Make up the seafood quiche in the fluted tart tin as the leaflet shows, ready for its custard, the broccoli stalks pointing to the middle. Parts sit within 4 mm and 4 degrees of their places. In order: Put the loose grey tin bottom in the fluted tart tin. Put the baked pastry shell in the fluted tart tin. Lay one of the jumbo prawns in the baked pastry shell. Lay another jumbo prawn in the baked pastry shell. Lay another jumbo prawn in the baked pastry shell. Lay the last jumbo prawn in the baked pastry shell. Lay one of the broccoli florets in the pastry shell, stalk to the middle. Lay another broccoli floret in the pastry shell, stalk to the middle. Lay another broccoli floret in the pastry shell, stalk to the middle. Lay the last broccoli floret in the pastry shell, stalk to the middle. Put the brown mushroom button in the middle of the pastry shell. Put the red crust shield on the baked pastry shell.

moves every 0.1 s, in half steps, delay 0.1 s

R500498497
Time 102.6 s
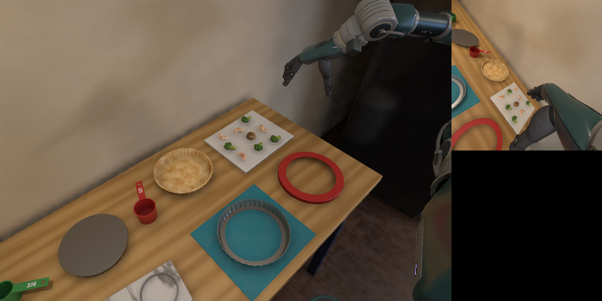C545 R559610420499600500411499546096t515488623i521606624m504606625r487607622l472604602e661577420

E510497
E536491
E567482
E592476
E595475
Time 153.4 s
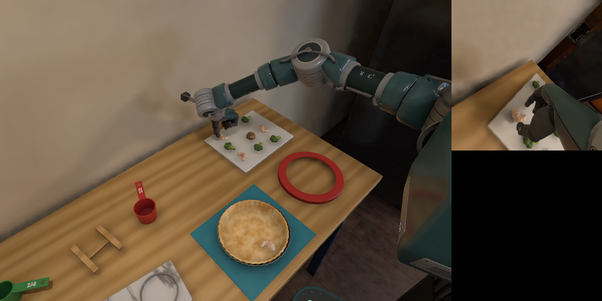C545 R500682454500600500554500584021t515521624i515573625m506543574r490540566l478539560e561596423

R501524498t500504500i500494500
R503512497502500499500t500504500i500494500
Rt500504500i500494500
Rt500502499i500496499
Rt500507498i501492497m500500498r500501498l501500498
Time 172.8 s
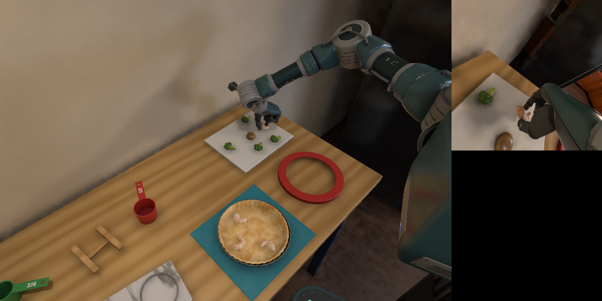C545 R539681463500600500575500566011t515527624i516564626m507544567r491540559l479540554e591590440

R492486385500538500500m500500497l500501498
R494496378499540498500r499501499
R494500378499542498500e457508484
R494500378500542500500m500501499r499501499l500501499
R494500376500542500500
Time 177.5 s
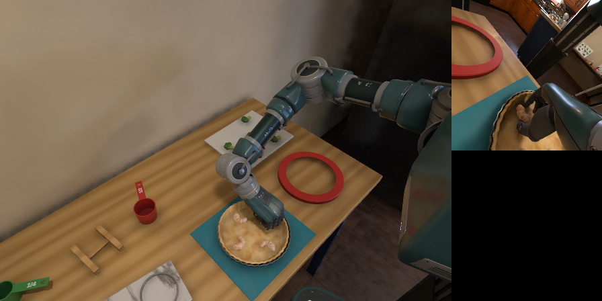C545 R534687364500600500591500458021t515522624i515572626m506544573r490540565l479539559e562607422

hold
Ri501491498m500500497r500500497l501501497
Rt500510498i501490498m500500497r500500497
Rt500511498m500500497l500500498
Rm500500497r500500497l500500498
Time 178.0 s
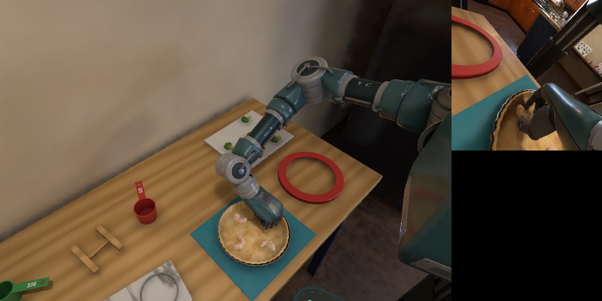C545 R533687364500600500590500457012t515527624i516565625m506544568r490540560l479540555e562607422

Rt501512497i502490497m500500497l500500498
hold
Rm500500497r500501498l500501498
R503502497
R503496497
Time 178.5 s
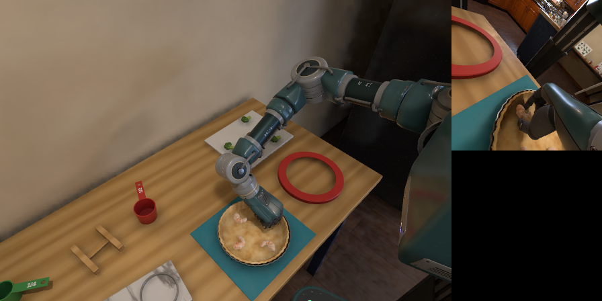C545 R533687364500600500590500457011t516528624i516565625m506544564r490541557l479540552e562607422

R501490498m500501499r499501499l500501499
R501488498
R501492498
R501496498r500502499
hold
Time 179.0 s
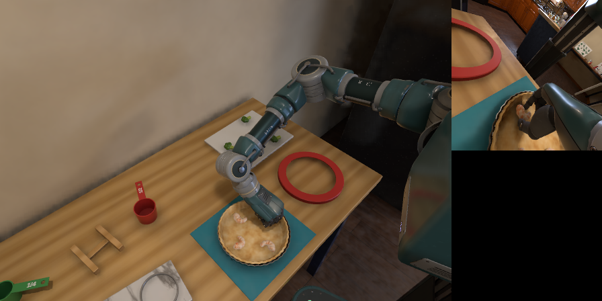C545 R533686364500600500590500457012t516528624i516565625m506545563r490542556l478542551e563606422

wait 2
R499500498500498500500
R500502500500496500500
R500504500500494500500
R502506499500494500500
R502506499
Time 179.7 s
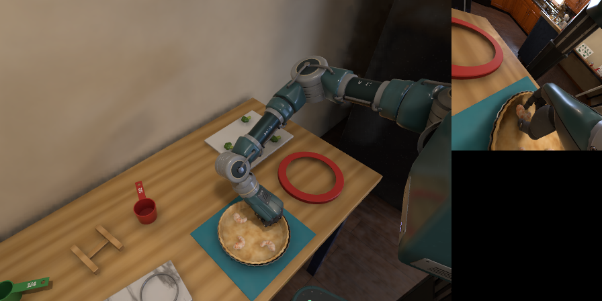C545 R533686364500600500592500460012t516528624i516565625m506545563r490543555l478542550e562606422

Rt500508498i500492498
Rt500503499i500497499
Rt500499500i500501500
Rt500499500i501501500
Rt500498500i500502500
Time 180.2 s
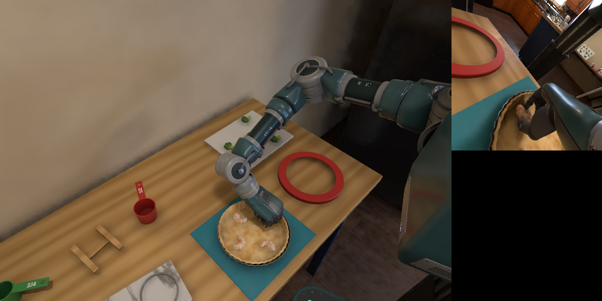C545 R533687364501600500592500461014t515526624i516566625m506545563r490543555l478542550e562607422

Rt500498500i500502500
Rt500496500i500504500
Rm500499502r500499502l500499501
Rt500497500i500503500m500499506r500498504l500499503
Ri499502500m500498507r500497505l501498506
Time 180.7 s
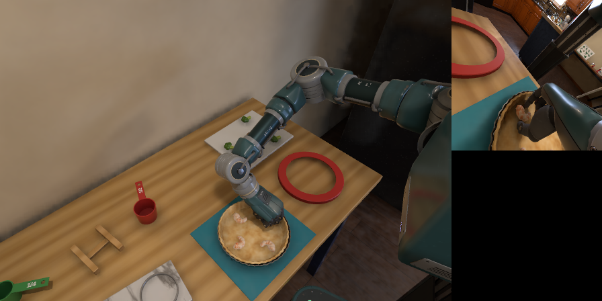C545 R533687364500600500592500461020t515522624i516571625m506544564r490543556l478541551e562607422

Rm500499507r500499506
Rm500500506r500499503l500500502
Rm500501504r500500502l500500502
Ri500501500r500500502
Rr500500502
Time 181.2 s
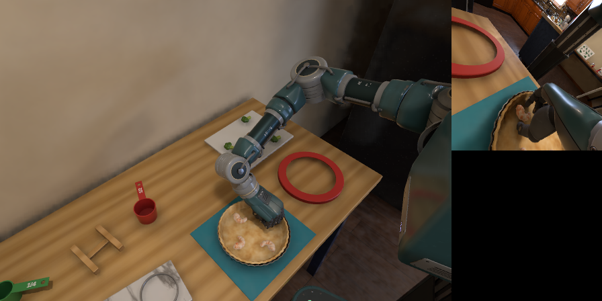C545 R533687364500600500592500461021t515521624i515573625m506543573r490540563l478539557e562607422

Rr500500502l500500502
R501490496r500500502
R501470496l501500501
R502454512501502502500t500495500i500504500l501500501
R507452536500508500500
R513462565500514500500e549466544
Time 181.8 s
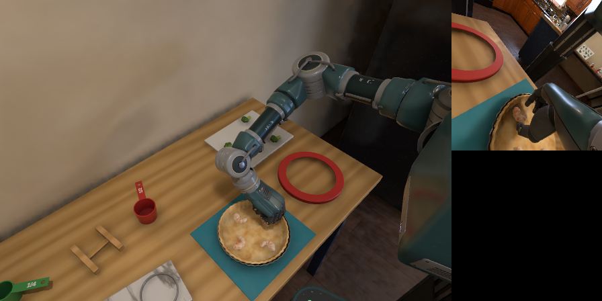C545 R533681366500600500592500460025t515519624i515575625m506543574r490540566l479539559e563604423

R519478590500520500500
R522490608500522500500
R522496614500524500500
R522496614502524499500
R522498613502524499500
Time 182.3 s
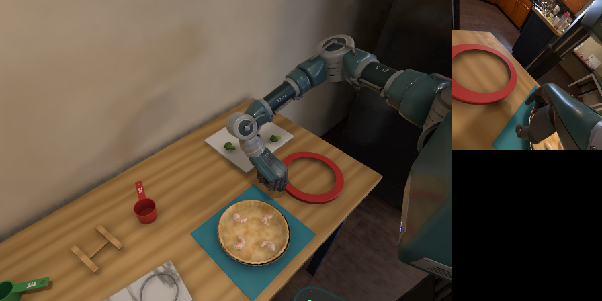C545 R538676391500600500583500444029t515517624i515577625m506543574r490540566l479539560e580598435

R522498613500522500500
R522498613500522500500
R522498613502524499500
R522500613502524499500e536492510
R522500613502524499500
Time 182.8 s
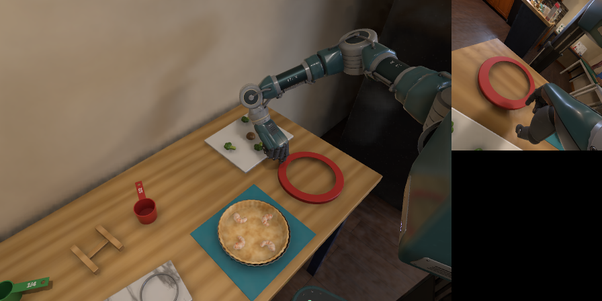C545 R544676421500600500569500428029t515517624i515577625m506543574r490540566l479539560e596596441

R522498614502524501500
R519500605502522501500
R518502593502518499500
R513506569502514499500
R510510545502510499500
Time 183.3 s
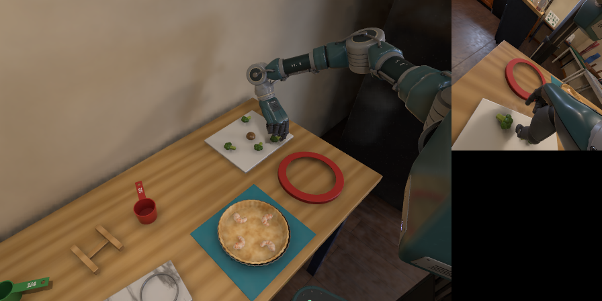C545 R549677448500600500555500416029t515517624i515577625m506543574r490540566l479539560e602596442

R505512524
R502508508
R500504500
hold
hold
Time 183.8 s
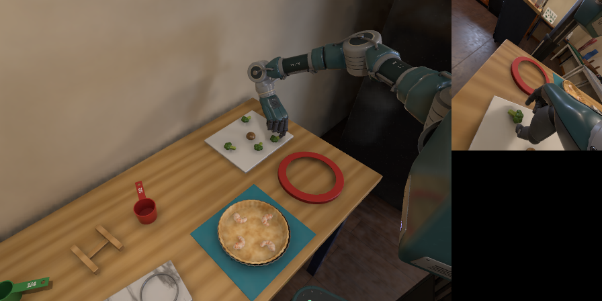C545 R549679452500600500552500415029t515517624i515577625m506543574r490540566l479539560e600598441

hold
R503506497500502500500
R503516497
R506528498
R504532499t500503500i500498500
R504528499t500505500i500496500
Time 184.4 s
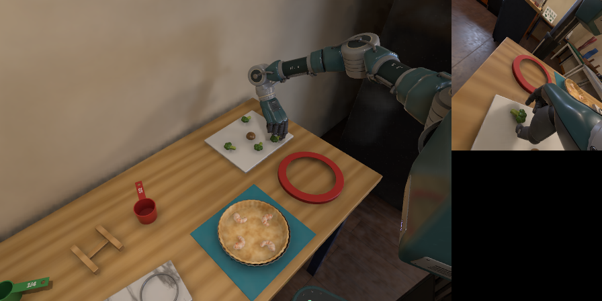C545 R550683453500600500551500414029t515517624i515577625m506543574r490540566l479539560e600599441

R501522496i500496500
R501512496t500504500i500496500
R501506498t500503500i500496500
Rt500503500i500496500
Rt500503500i500496500
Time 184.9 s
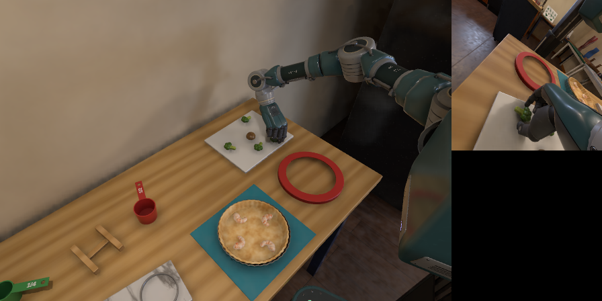C545 R550688453500600500551500414020t515523624i515571625m506543574r490540566l479539560e598602440

Rt500503500i500496500
Rt500503500i500496500
Rt499500500i500499500
Rt500503499i500497499l500500499
Rt500505499i500495499m500500497r500500497l500500497
R501492498
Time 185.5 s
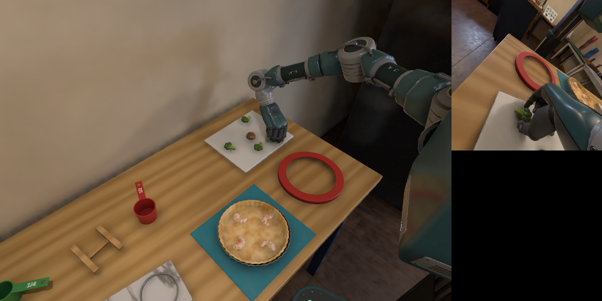C545 R550688453500600500551500414016t515525624i516568625m506543574r490540566l479539560e598602440

R501480496m500500497r500500497
R498464486501498502500t501505499i501495499m500500497r500500497l501500498
R495446470501494502500t501506499i501494499m500500497l501501498
R488446445500488500500m500500497r500500497l500501498
R481462416500480500500t500506499m500500497r500501498l500501498e497478503
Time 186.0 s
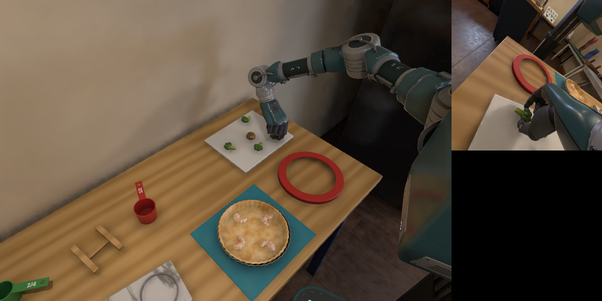C545 R549681450499600500553500415015t515526624i516567625m506544569r490540561l479540555e601599441

R476484394499474498500t500507499i500494499r500501498e485486498
R474494387499472498500i500493498m500501498r500501498l500501498e475494495
R474498389499472498500t501508499i501491498m500501498r500501498e466504492
R474498389498474501500t501510498i502490497m500501498l500501498e459506489
R474500389498474501500t501511497i502490497m500501498r499501498e450504486
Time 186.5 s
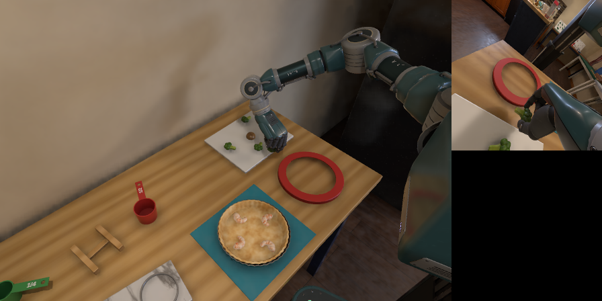C545 R544676426500600501570500428015t515526624i515567625m506544565r490542558l478541553e597596441

R476500388498472501500t501512497i501488497
R474500389500472500500
R474500389500472500500r500501499
R475500391500474500500
R475500391500474500500
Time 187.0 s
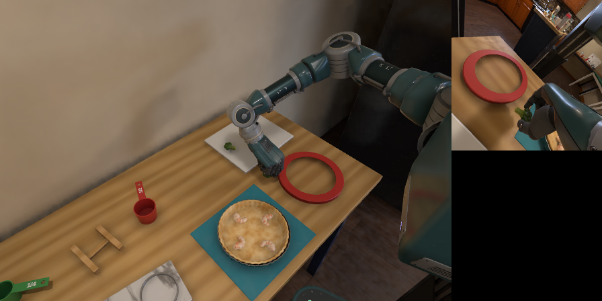C545 R537677399500600500585500447015t515526624i515567625m506545563r490543556l478542551e582597436

R474498389500472500500
R474498389498472501500
R474500389498472501500e421506440
R475500391500472500500
R473500391500472500500
